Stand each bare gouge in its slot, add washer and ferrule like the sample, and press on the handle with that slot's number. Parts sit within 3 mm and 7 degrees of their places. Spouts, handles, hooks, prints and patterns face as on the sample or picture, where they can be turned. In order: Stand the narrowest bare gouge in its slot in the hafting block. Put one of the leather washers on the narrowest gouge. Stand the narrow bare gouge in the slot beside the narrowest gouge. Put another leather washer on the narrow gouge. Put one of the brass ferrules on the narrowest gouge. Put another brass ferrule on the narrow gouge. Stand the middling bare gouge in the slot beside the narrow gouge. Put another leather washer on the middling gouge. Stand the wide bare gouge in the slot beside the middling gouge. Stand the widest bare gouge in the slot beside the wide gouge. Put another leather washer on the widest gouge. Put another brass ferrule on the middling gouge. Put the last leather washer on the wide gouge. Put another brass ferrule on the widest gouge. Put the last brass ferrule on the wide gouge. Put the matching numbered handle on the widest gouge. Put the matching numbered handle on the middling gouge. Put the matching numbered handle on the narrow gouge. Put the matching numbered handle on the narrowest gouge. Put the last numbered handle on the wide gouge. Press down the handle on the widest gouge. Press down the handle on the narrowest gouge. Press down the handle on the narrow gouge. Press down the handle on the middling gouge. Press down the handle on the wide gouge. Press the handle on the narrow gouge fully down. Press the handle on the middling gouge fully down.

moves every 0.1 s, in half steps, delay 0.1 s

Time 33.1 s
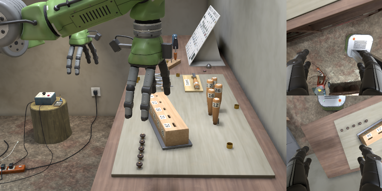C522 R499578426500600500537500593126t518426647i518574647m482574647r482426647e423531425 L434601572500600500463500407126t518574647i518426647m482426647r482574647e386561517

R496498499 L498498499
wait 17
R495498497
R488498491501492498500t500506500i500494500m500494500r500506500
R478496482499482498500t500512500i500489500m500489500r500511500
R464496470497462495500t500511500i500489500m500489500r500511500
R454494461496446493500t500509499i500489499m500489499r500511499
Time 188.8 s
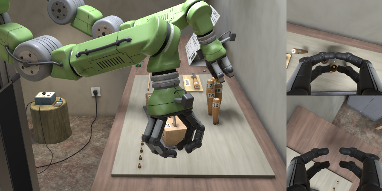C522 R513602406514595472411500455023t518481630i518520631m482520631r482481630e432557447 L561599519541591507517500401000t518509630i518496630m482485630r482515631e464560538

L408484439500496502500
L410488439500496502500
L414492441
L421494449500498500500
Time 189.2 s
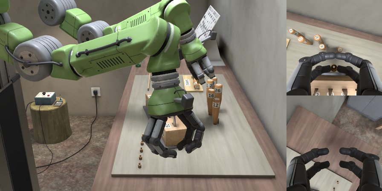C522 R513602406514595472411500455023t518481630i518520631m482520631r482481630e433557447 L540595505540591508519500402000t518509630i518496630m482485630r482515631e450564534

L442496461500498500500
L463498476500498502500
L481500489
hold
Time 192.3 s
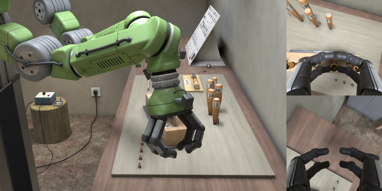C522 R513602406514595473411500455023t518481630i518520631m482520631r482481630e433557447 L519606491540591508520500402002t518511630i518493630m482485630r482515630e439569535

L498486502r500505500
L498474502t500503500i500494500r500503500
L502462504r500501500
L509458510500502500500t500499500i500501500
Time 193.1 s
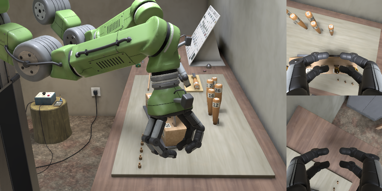C522 R513602406514595473411500455023t518481630i518520631m482520631r482481630e433557447 L527595497539592506515500401026t518521631i518479631m482479630r482521631e445565535

L589506575500522504500
L587510575500522504500
L586514573500522502500
L586516571498522502500
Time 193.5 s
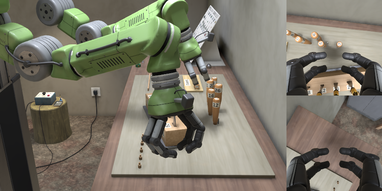C522 R513602406514595473411500455023t518481630i518520631m482520631r482481630e433557447 L546597512536593501500501400036t518526631i518474631m482474631r482526631e456562539

L582516567498520502500
L576514564500516500500
L557512549500510500500
L534508530
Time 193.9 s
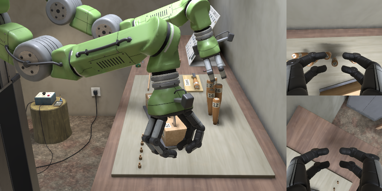C522 R513602406514595472411500455023t518481630i518520631m482520631r482481630e432557447 L561600523534594496488500401036t518526631i518474631m482474631r482526631e466559542

L513502513500502498500
L502500504
L498498500
hold
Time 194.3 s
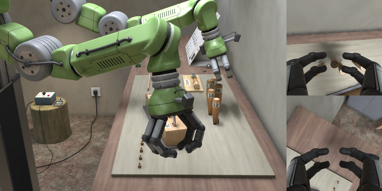C522 R513602406514595472411500455023t518481630i518520631m482520631r482481630e432557448 L566602528534594495486500401036t518526631i518474631m482474631r482526631e469557544

hold
hold
hold
hold
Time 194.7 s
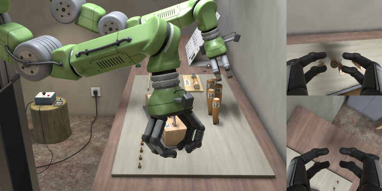C522 R513602406514595472411500455023t518481630i518520631m482520631r482481630e432557447 L566602527534594495486500401036t518526631i518474631m482474631r482526631e469557544

hold
L496508500
L498520498
L498530498
L498530500
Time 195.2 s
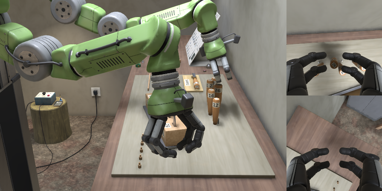C522 R513602406514595472411500455023t518481630i518520631m482520631r482481630e432557447 L566604527534594495486500401036t518526631i518474631m482474631r482526631e469558544

L498528502
L496524502
L498518500
L496518500t500496500i500503500m500503500r500497500
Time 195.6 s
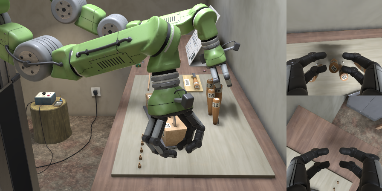C522 R513602406514595472411500455023t518481630i518520631m482520631r482481630e432557447 L566610527534594495486500401036t518526631i518474631m482474631r482526631e468560544

L498510500t500490500i500509500m500508500r500492500
L498504502t500488500i500512500m500512500r500488500
Lt500501499i500501499m500501499r500499499
Lt500501499i500503498m500503498r500497498
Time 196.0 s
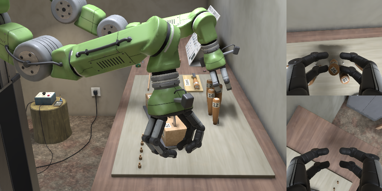C522 R513602406514595472411500455023t518481630i518520631m482520631r482481630e432557447 L566612527534594495486500401017t518516631i518483631m482481631r482519631e468560544

Lt500500498i500504496m500506496r500494496
Lt500496498i500507496m500508496r500492496
L498498500t500495498i500507497m500509496r500491496
Lt500496499m500509497r500491497
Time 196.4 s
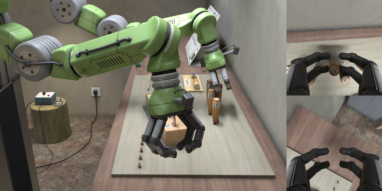C522 R513602406514595472411500455023t518481630i518520631m482520631r482481630e432557447 L566612527534594495486500401014t518516629i518487627m482481629r482519629e468560544

Li500503500r500491497
hold
hold
hold
L498492500
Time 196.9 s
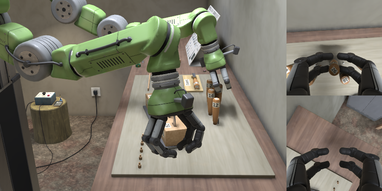C522 R513602406514595472411500455023t518481630i518520631m482520631r482481630e432557447 L566612527534594495486500401007t518513628i518490627m482482630r482518630e468560544

L498484500
L496476502
L496474502
L498476502m500509496
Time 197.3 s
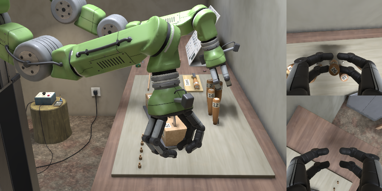C522 R513602406514595472411500455023t518481630i518520631m482520631r482481630e432557447 L565609527534594495486500401007t518513628i518490627m482482630r482518630e468559544

L498480500
L498488500
hold
hold
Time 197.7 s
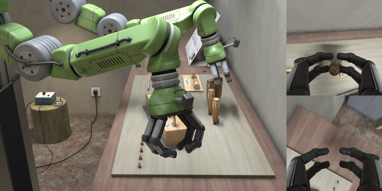C522 R513602406514595472411500455023t518481630i518520631m482520631r482481630e432557447 L565606527534594495486500401007t518513628i518490627m482482630r482518630e469559544

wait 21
L498484500
L498466500
L496436498
L492412496500498500500
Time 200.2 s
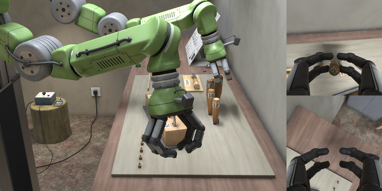C522 R513602406514595472411500455023t518481630i518520631m482520631r482481630e432557447 L565602527534594495486500401007t518513628i518490627m482482630r482518630e469557543

L485394491500488502500
L477394483498474504500
L468406472498454506500
L460422462498438508500
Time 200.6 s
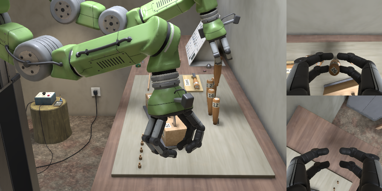C522 R513602406514595472411500455023t518481630i518520631m482520631r482481630e432557447 L563584525534594498494499400007t518513628i518490627m482482630r482518630e471551542

L451444455500428508500
L443466449500426506500
L439488446502424502500
L437502446504424500500
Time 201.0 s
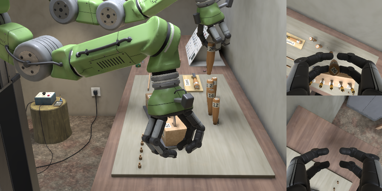C522 R513602406514595472411500455023t518481630i518520631m482520631r482481630e432557447 L552571515527595513546499411007t518513628i518490627m482482630r482518630e469544531

L435512446504430496500
Re502502500 L439518448504442496500e478492463
L451518459504460498500
L468512474502476498500
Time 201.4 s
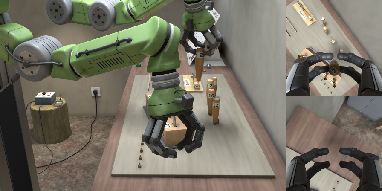C522 R513602406514595472411500455023t518481630i518520631m482520631r482481630e432557447 L541574505521594526579499438007t518513628i518490627m482482630r482518630e466543525

L481508489
Le498486500
hold
hold
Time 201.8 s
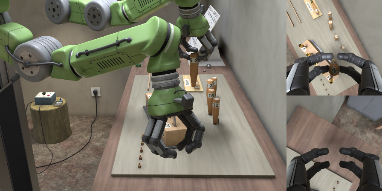C522 R513602406514595473411500455023t518481630i518520631m482520631r482481630e433557447 L537575502519594529585499447007t518513628i518490627m482482630r482518630e464542523

L498498502500500500500
hold
hold
hold
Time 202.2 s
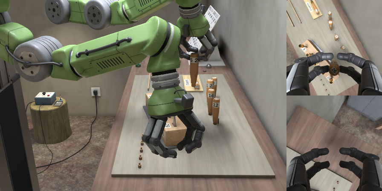C522 R513602406514595473411500455023t518481630i518520631m482520631r482481630e432557447 L537575502519594529585499447007t518513628i518490627m482482630r482518630e464542523

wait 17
L490498493
L479498479
L464498460
L455498445
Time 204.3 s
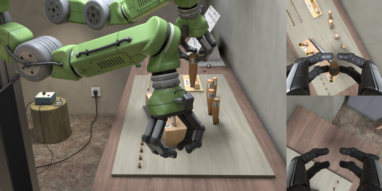C522 R513602406514595472411500455023t518481630i518520631m482520631r482481630e432557447 L534575499519594529585499447007t518513628i518490627m482482630r482518630e462542522

L448500435
L446502435
L450504441500498500500
L457504450
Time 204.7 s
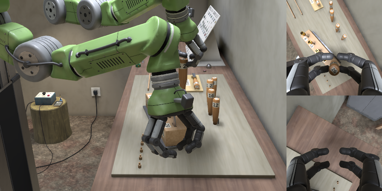C522 R513602406514595473411500455023t518481630i518520631m482520631r482481630e433557447 L524576485519594529585499447007t518513628i518490627m482482630r482518630e457541516

L472508470
L485512487500500500500
L494514498
L498514502
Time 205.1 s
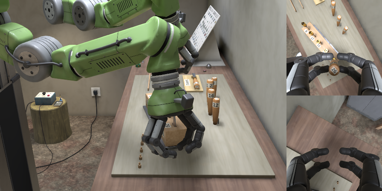C522 R513602406514595473411500455023t518481630i518520631m482520631r482481630e433557447 L519578479519594530585499448007t518513628i518490627m482482630r482518630e456542514

L498512502
L498510502
L496506502
hold
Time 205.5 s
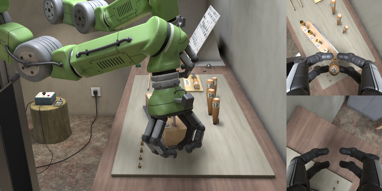C522 R513602406514595473411500455023t518481630i518520631m482520631r482481630e433557447 L519581479519594530585499448007t518513628i518490627m482482630r482518630e456543514

hold
Le498462504
Le498462504
Le498462504
hold
L498496504
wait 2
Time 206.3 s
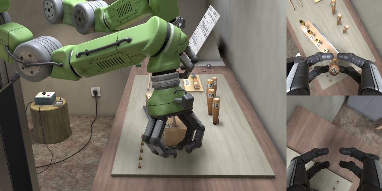C522 R513602406514595473411500455023t518481630i518520631m482520631r482481630e433557447 L519581479519594530585499448007t518513628i518490627m482482630r482518630e456544514

hold
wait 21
L498506502
L498514502
L498516502
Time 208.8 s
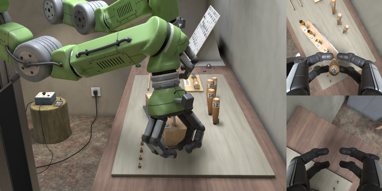C522 R513602406514595473411500455023t518481630i518520631m482520631r482481630e433557447 L519582479519594530585500448007t518513628i518490627m482482630r482518630e456545514

L498514502e500502502
L498510502
hold
L496498502t500503501i500496502m500505498r500495498
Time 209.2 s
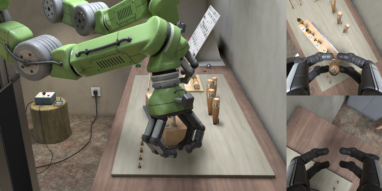C522 R513602406514595473411500455023t518481630i518520631m482520631r482481630e432557447 L520585479519594530585500448007t518513628i518490627m482482630r482518630e455545514

Lt500509502i500489503m500498500r500502500
L498496502t500512503i500485504m500493501r500507501
Lt500510502i500487502m500493500r500507500
L498496504i500492501m500494500r500506500
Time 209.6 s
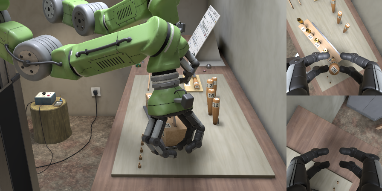C522 R513602406514595473411500455023t518481630i518520631m482520631r482481630e432557447 L519584479519594530585499448027t518523630i518480630m482478630r482522630e455545514

L498494504m500497500r500503500
L498486502m500499500r500501500
L496476502
L496468502
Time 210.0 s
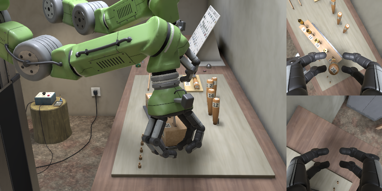C522 R513602406514595473411500455023t518481630i518520631m482520631r482481630e432557447 L520582479519594530585499448036t518526631i518474630m482474630r482526630e455543514

L496470502
L498480502
hold
hold
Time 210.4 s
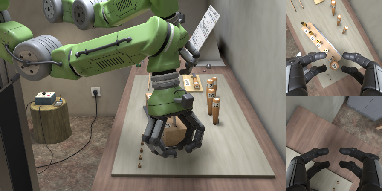C522 R513602406514595473411500455023t518481630i518520631m482520631r482481630e432557447 L519578479519594530585499448036t518526631i518474630m482474630r482526630e456541514

hold
L500488506t500498499i500502499m500502499r500498499
L503480510500496500500t500495498i500505498m500505498r500495498
Re502502500 L514482527498492500500t500498500i500501500m500501500r500499500e511476509
L527496545498488500500t500497499i500503499m500503499r500497499
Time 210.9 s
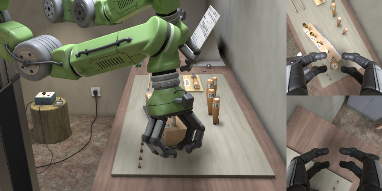C522 R513602406514595473411500455023t518481630i518520631m482520631r482481630e432557447 L521575481518594530587499450030t518523630i518477629m482477629r482523629e456538515

L540514562498480500500t500502501i500498501m500499501r500501501
L546530569498472502500m500499501r500501501
L546536571496468502500
L544538568498468500500i500499501
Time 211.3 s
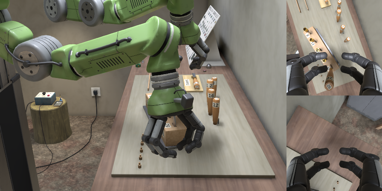C522 R513602406514595473411500455023t518481630i518520631m482520631r482481630e433557447 L529579493512594531593500463032t518524630i518476630m482476630r482524630e461539519

L540540564498466498500
L538540562500466500500
L538540560500466500500
L540540562500466500500
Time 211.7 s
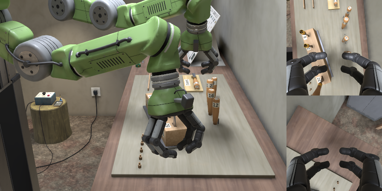C522 R513602406514595473411500455023t518481630i518520631m482520631r482481630e432557447 L538589507503595532600500490033t518525631i518475631m482476630r482524630e470543524

L542542564500468498500
L542544564502468498500
L542546564502472498500
L538542560502478500500
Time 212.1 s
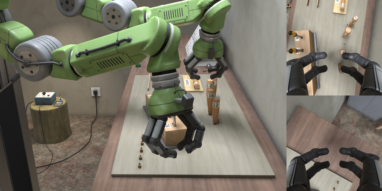C522 R513602406514595473411500455023t518481630i518520631m482520631r482481630e432557447 L546597518496594533599500511033t518525631i518475631m482476630r482524630e476544527

L529532546500486498500
L518520529500492498500
L505510516
hold
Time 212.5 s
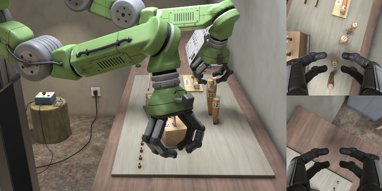C522 R513602406514595472411500455023t518481630i518520631m482520631r482481630e432557448 L552604527492594533598501521033t518525631i518475631m482476630r482524630e483543531

hold
hold
hold
L498498502
L498504502e504508498
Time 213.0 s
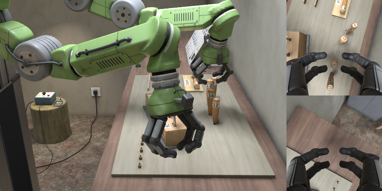C522 R513602406514595473411500455023t518481630i518520631m482520631r482481630e432557447 L552604527493594533598500520033t518525631i518475631m482476630r482524630e483544531

L498512500
L498522500
L500526500
L498530500
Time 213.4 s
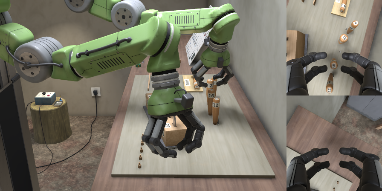C522 R513602406514595472411500455023t518481630i518520631m482520631r482481630e432558447 L552608527493594533598500520033t518525631i518475631m482476630r482524630e483545531

L496526500
L496522500
L496518502
L498512502t500494500i500506500m500505500r500495500
